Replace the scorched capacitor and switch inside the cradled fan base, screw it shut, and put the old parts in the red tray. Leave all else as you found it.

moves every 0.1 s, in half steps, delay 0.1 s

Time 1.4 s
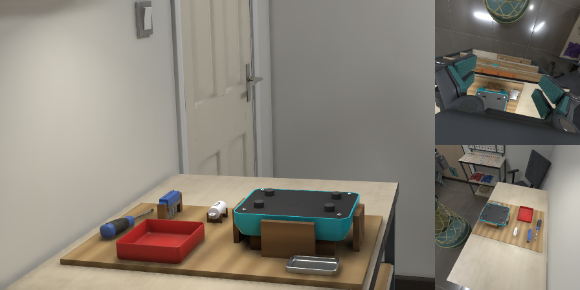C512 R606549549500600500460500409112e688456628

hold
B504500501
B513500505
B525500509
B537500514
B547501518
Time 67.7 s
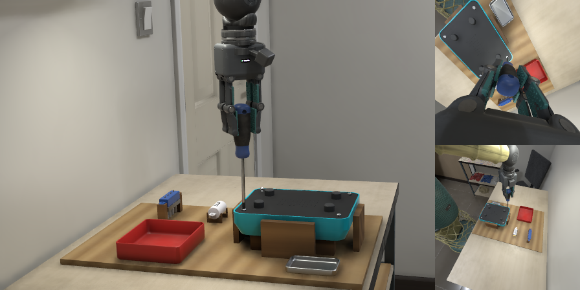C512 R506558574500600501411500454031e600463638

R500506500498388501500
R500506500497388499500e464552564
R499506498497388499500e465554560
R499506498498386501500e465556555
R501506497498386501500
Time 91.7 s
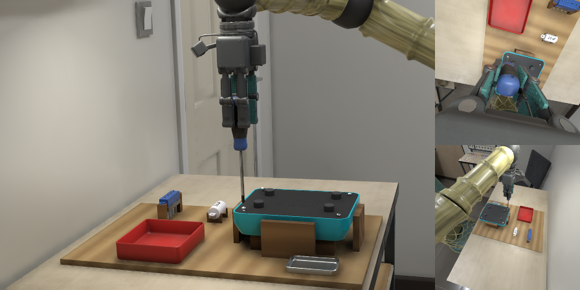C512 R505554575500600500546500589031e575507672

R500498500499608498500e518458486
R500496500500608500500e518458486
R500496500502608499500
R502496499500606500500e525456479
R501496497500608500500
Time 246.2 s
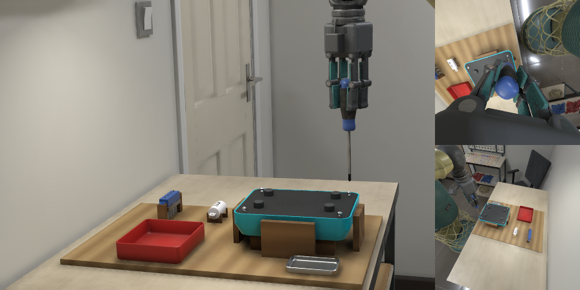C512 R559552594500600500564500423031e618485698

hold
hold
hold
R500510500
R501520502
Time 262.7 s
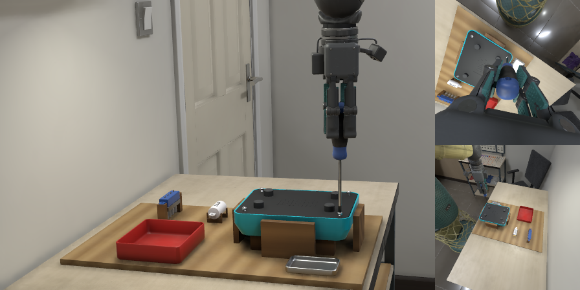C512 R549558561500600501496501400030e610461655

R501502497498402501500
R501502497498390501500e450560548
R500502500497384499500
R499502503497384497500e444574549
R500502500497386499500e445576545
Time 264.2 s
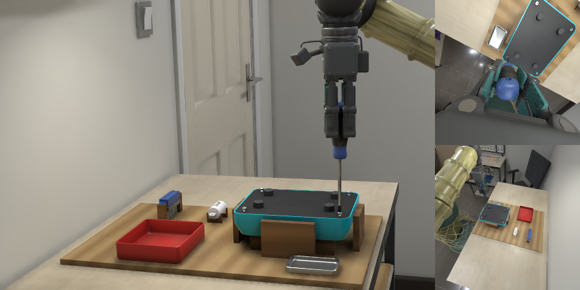C512 R549558562499600500510500600030e577509678

R498502501500390500500
R498502501499404498500e475552502
R500502500500446500500
R502502499500482500500
R502502499500498500500
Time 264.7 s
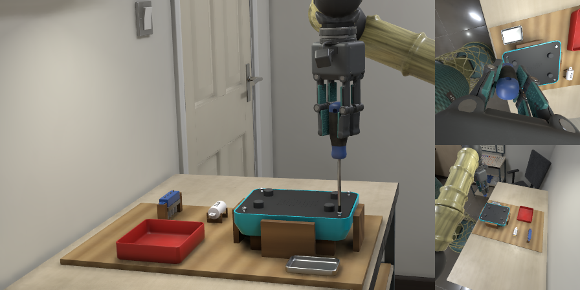C512 R548558562500600500431500573030e570521678

hold
R499500498499494498500
R499494498500472500500
R499486498500450500500e488520495
R502482499500442500500e486524494
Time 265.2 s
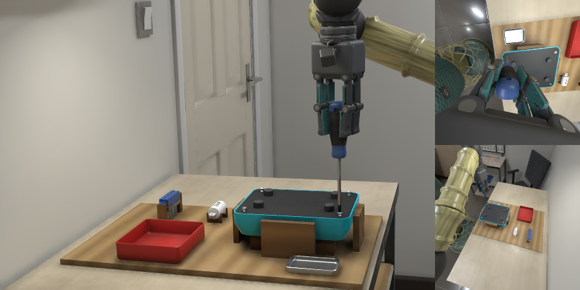C512 R548557562499600500420500560030e570522678

R503484501500448500500e490518495
R504480507500470500500e501504502
R510480518e511496513
R517486534e520496529
R522496548500506500500e527504544
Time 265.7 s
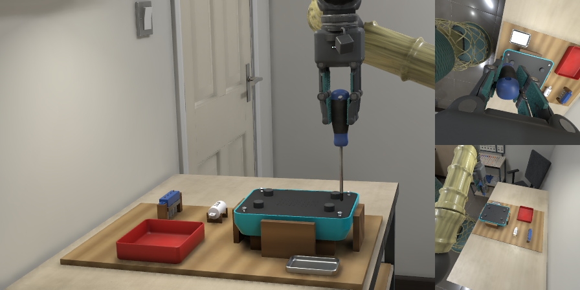C512 R550553564500600500406500534030e569525679

R524500555498522501500e537502555
R527500557496544501500e549492562
R531498557495570504500e564480568
R537498555494588506500e572472567
R540498552494596506500e577466563
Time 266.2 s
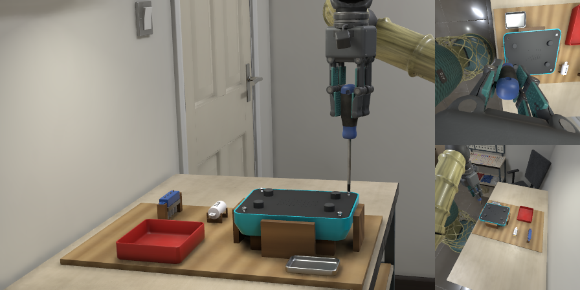C512 R558553580496600497427499569030e581524694

R541500548494598508500e575460551
R541500542497598509500e571454538
R539500536499596509500e564448523
R534500529501598508500e556444509
R531500526503598510500e545440496
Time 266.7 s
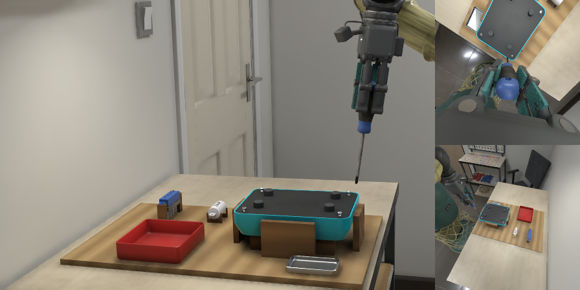C512 R568553592485599501510500599030e601513707

R526502521505596509500e535438485
R519502519507596508500e527436474
R510504518508598506500e521438466
R501508516510598505500e511444461
R492518515511598503500e501450458
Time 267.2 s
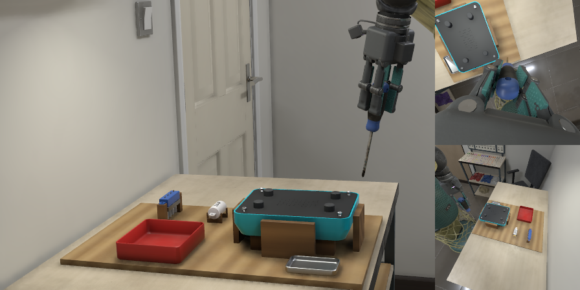C512 R574554598487597521586500552030e610496703

R483528512511596503500e492458454
R471536507513596500500e481468454
R462542506512596498500e471480455
R456544508512598498500e471488461
R452546513510598497500e474496473
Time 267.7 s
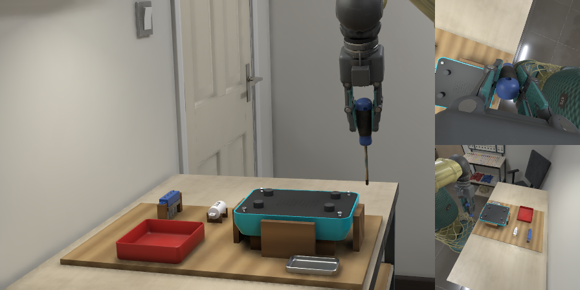C512 R568562600510594532596499473030e607486691

R452544522509596495500e480506490
R456544533508596493500e489514506
R461546542506596492500e501520523
R468544550503596491500e517524539
R479538559501596491500e534526554
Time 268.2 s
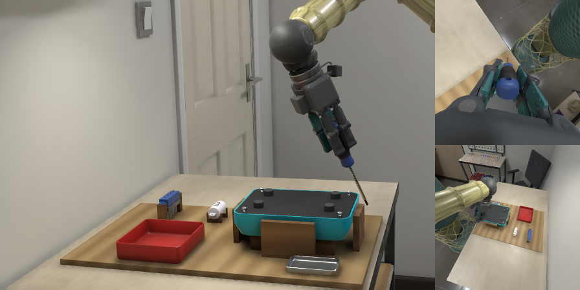C512 R555576609543590512527499404030e602489689

R487532559501588491500e544524559
R495524544500562494500e538518547
R499516523501534496500e524510528
R500508506502514499500
R496508501
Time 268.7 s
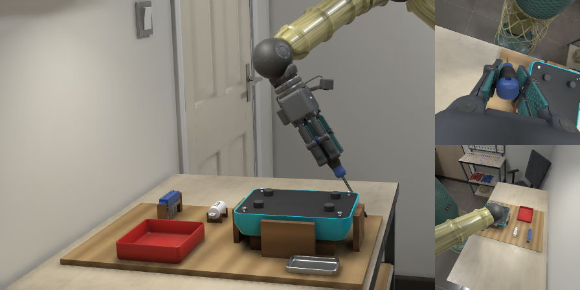C512 R552583620548586484469500405030e611494702

R484514503502500506500
R473522509504500513500
R465532509506500525500
R466536507508500531500e511496503
R471538507510500537500e516492503
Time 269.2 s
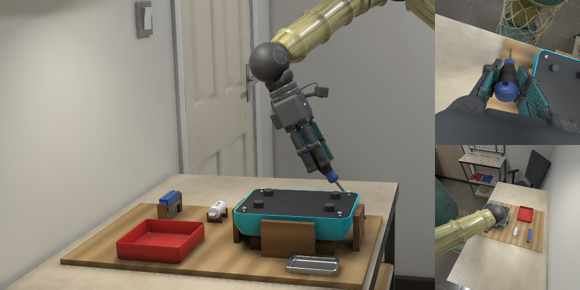C512 R547587622542590487469501405032e610494701

R473542509513500540500e523482501
R481540506513500542500e524476496
R486538502512498536500e517480494
R482546504510498532500e508484491
R481556506509498527500e494490489
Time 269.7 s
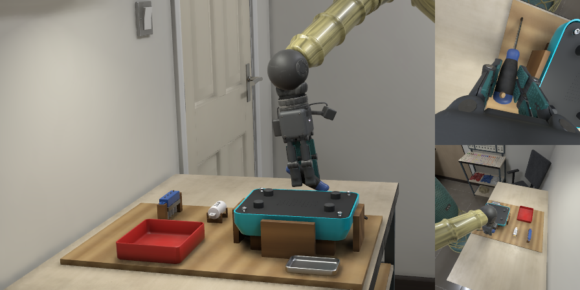C512 R540598624511599496469500405033e613491700

R483560506506500519500e482502491
R486554502e477512493
R492548502e477514493
R494536502e482510495
R497520499e491504497
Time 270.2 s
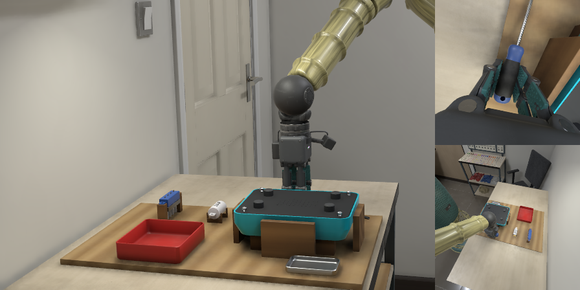C512 R536612625502600499468500405031e609493698

hold
hold
R502500499
R502502499501498504517
hold
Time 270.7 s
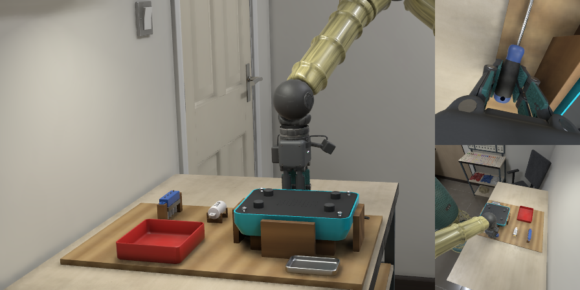C512 R536613625501600499468499405030e607494698

hold
hold
hold
hold
R500472500
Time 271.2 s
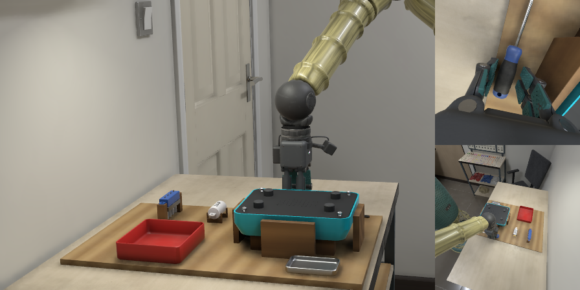C512 R536613625500600499469499405048e608493698

R500444500
R499434498e528480503
R499436498e527484504
R498438501502508499500e527480500
R500436500502516499500e528474495
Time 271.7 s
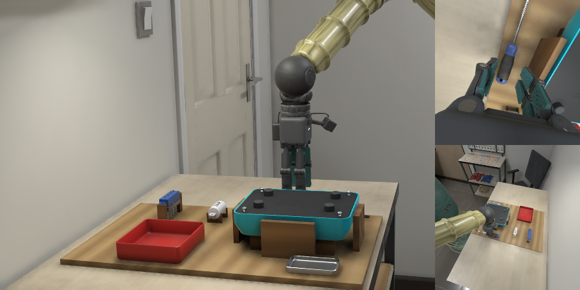C512 R536599625500600500468499405048e614489699

R501434497500524500500e527472491
R501436496500530500500
R503446476499532498500
R507456449499532498500
R511474423500532500500e487458441
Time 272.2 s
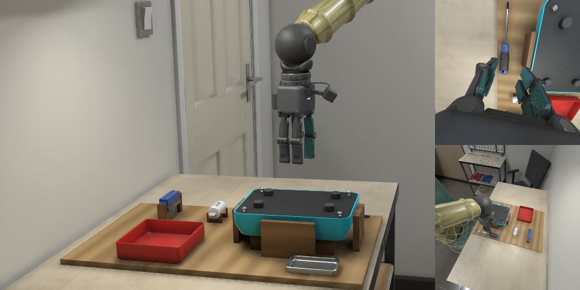C512 R537583622500600500445500416048e620480695

R516490405500534500500e477458430
R518498398500534500500e472458419
R518500398500532500500e472458414
R518500398500532500500e476462411
R518500398498534501500e479464408
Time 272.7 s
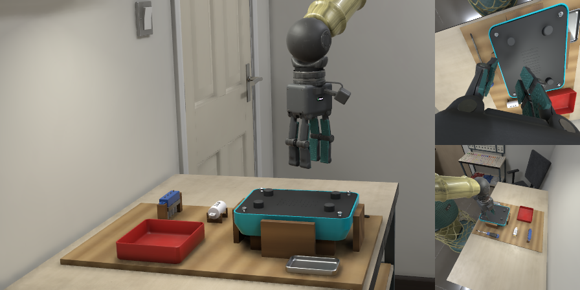C512 R541580596500600501422500437048e615468675

R518500398497534499500e483466407
R517498402497532499500e485470408
R512500420498524501500e489478428
R509502444498518501500e494488449
R504502473e496496476
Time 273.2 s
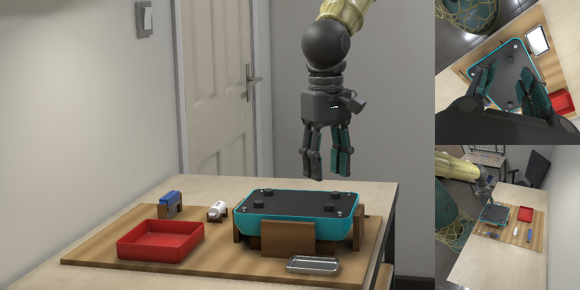C512 R545580572500600500408500461048e611459650

R502500493e498500494
R500498500500500500500e499500504
Re499502503
hold
hold
hold
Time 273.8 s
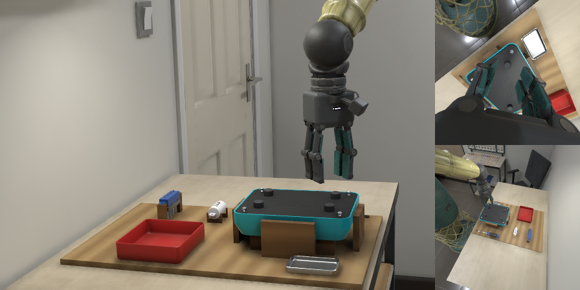C512 R545580569500600500407500464048e610459647

R500524500500500500484
R501548497
R501558497
R501552497e472514486
R500538500
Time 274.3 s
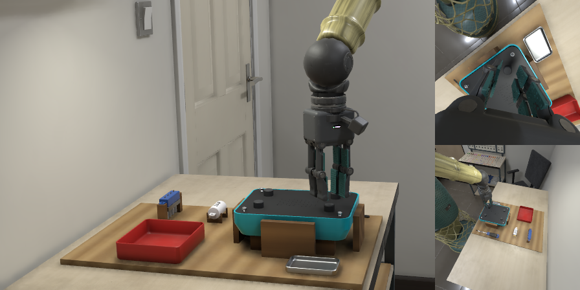C512 R545590569500600500407500464032e607460643

R500524500
hold
R501502497
hold
hold
hold
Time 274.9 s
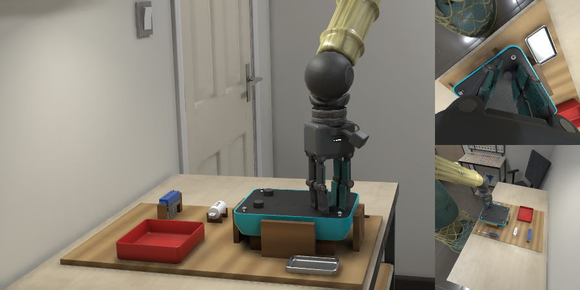C512 R545595569500600500407500464032e603462642

hold
R500500500
R498502501
R498506501
R500508500
R500508500
R500500500
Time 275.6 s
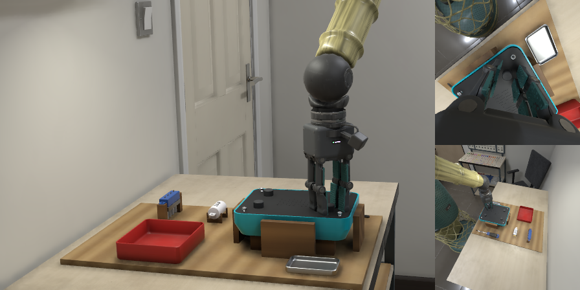C512 R545596569500600500407500464032e603462641

hold
hold
hold
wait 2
R500500500500500500468
hold
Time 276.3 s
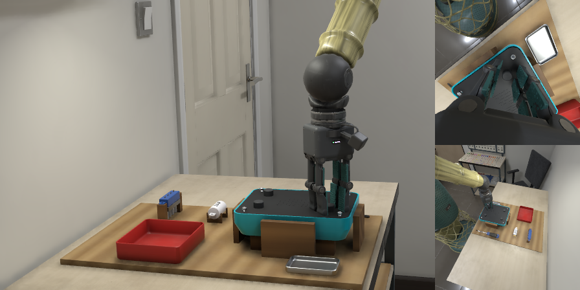C512 R545596569500600500407500464032e603462641

hold
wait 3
R500498500
R500496500
R500494500
R500492500
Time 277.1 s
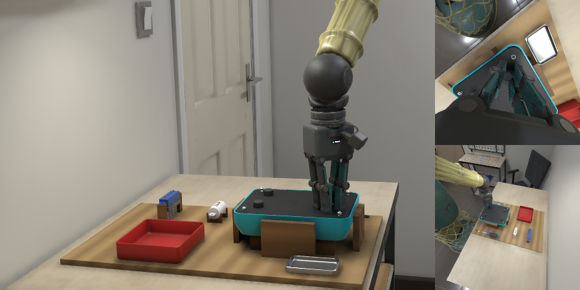C512 R545595569500600500407500464017e603462642

R499492498
R499492498
R500492500
hold
R502496499
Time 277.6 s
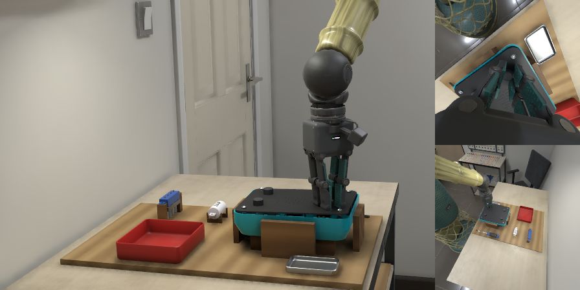C512 R545594569500600500407500464017e604461642

hold
hold
hold
hold
R489480499
R477462499
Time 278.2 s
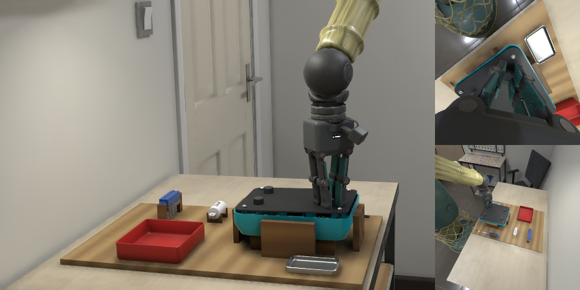C512 R545593569500600500407500464017e604461642

R447470498e483512506
R419492497e457528497
R401502494e446536490
R401502494e449534485
R406498495e452534482
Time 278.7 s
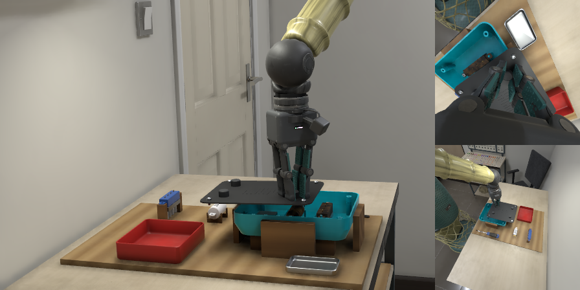C512 R526588568501600500407501464017e597466643

R406498495501502504500e453534479
R402500496
R404500495
R406500495e451544478
R404500495
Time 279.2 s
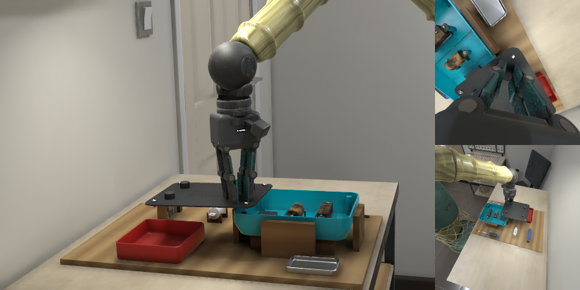C512 R503588567501600500407501464017e584477637

R404502495
R410506493e453550471
R427522496
R449542498
R474554498
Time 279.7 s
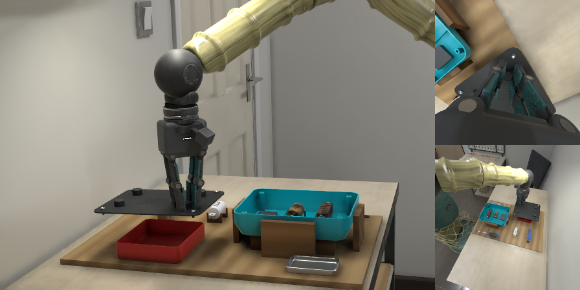C512 R477592566501600500407501464017e570491631

R493556498
R500544500e488518502
R503530501
R503520501
R502512499
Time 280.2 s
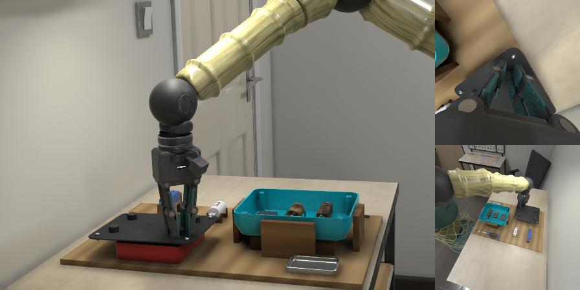C512 R475603566500600500407500464017e565498629

hold
hold
hold
R500500500
R499504498
R500508500
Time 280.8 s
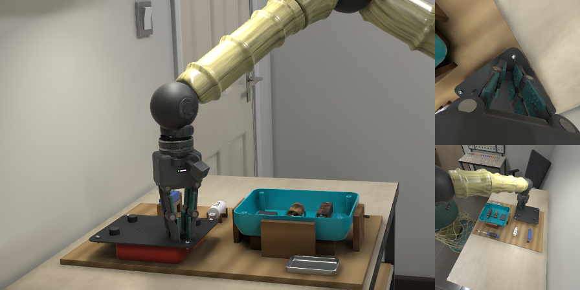C512 R475605566499600501407500464017e565498628

R500512500
R500500500500500500500
hold
hold
hold
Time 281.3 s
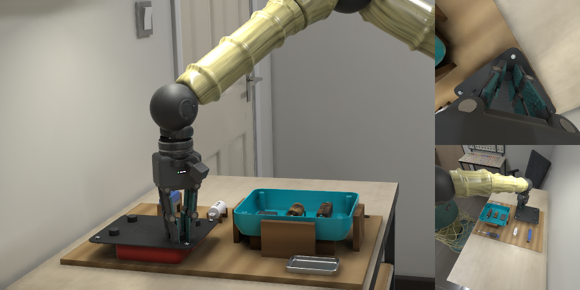C512 R475605566500600501406500465017e565498628

hold
hold
R500498500498500501500
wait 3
R500496500500500500510
R500492500
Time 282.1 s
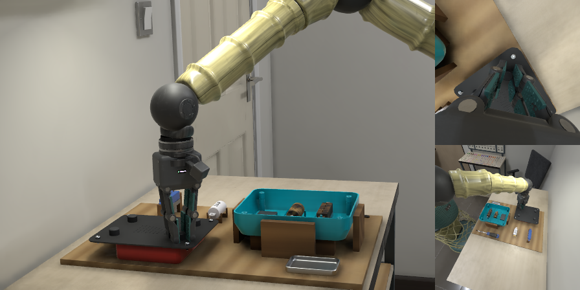C512 R475605566499600500406499465017e565498628

R500484500
R502478499
R502484499
R500494500
hold
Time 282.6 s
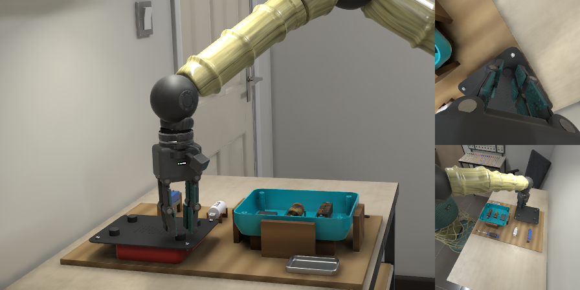C512 R475602566499600500406499465027e566496628

hold
R502472499499500498519
R503444501e514480506
R512432511500498500500e523470518
R525440526500492500500e531464532
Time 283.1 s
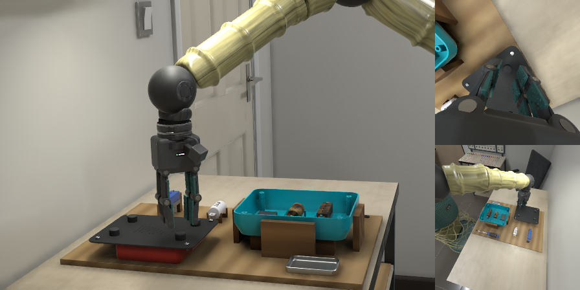C512 R475596566500600500406500465042e567494629

R549464549500482500500e540462559
R569488572500472500500e548464585
R581498583500466500500e553470599
R581498583500464500500e557476597
R583500582499464498500e558482597
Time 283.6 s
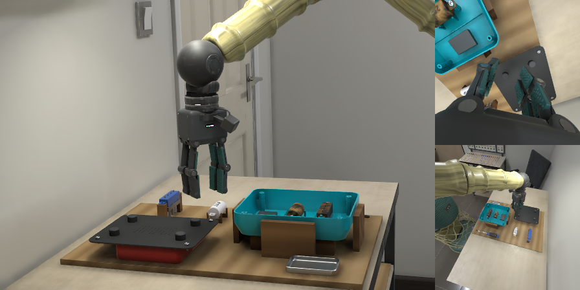C512 R490587581499600500415499447046e579484647

R583500582501466497500e560488596
R582500585502464499500e562492596
R581500583501464497500e566498594
R581500581499466498500e569502591
R583500582499466498500e574508594
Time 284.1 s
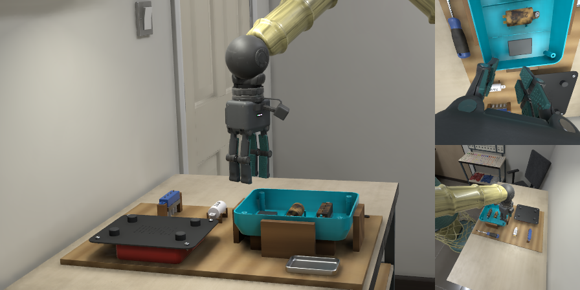C512 R512587603499600500437499422046e596481673

R584500584501464497500e578512593
R578502580502466499500e576518585
R559508561502472499500e557520568
R540514540501478497500
R519512519501488497500
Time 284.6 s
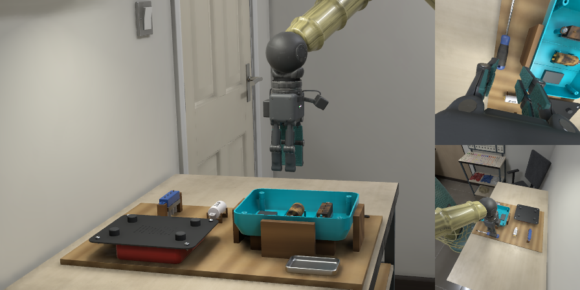C512 R531588623499600499461499408046e616484696

hold
hold
hold
hold
R503524501
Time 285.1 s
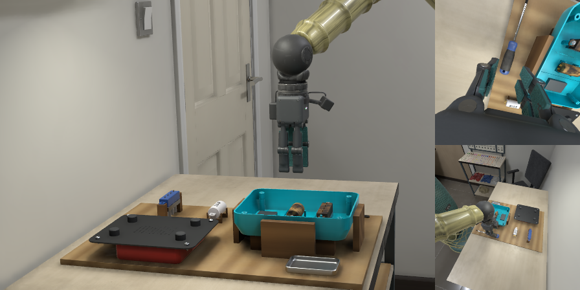C512 R535589626500600500469499405046e618486699

R506550500500502500500
R506570498e472520498
R503578497500502500500e466526500
R502574499e466526498
R502562499e472520497
